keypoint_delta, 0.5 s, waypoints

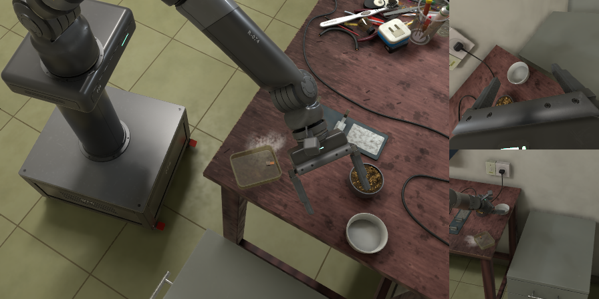R 214 810 296, 40 53 -75, -92 19 -35, 110. Camera 928, -1 90 44, 100 1 0

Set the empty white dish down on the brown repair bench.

done
